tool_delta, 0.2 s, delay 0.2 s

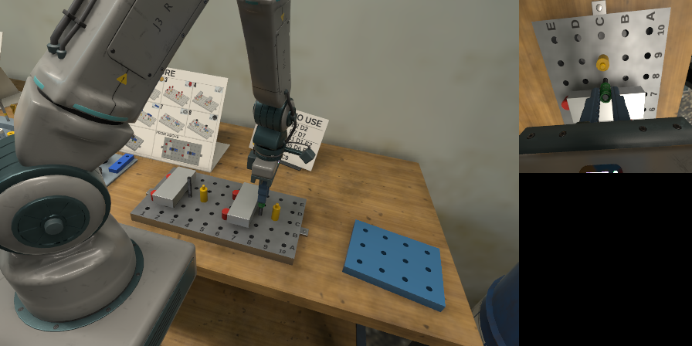R 52 458 548, 0 100 0, -26 0 -97, 16. Base. Camera 552, 5 58 81, 100 -9 0

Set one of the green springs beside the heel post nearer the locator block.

R500500531500500500492 B500500500
